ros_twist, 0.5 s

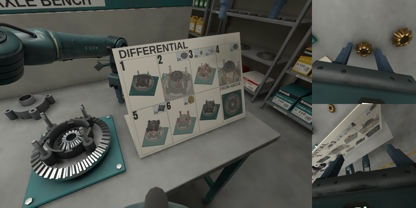R 499 -216 332, 0 0 -100, 0 -100 0, 110. L 599 137 17, 0 0 -100, 95 -32 0, 58. Base. Camera 115 0 375, 77 0 -64, 0 -100 0

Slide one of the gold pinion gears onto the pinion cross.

right_twist: {linear: {x: 0.000, y: 0.000, z: 0.000}, angular: {x: 0.00, y: 0.00, z: 0.00}}
right_gripper: {position: 0.110}
left_twist: {linear: {x: 0.000, y: 0.000, z: -0.009}, angular: {x: 0.02, y: 0.00, z: 0.00}}
left_gripper: {position: 0.019}
cmd_vel: {linear: {x: 0.000, y: 0.000}, angular: {z: 0.000}}
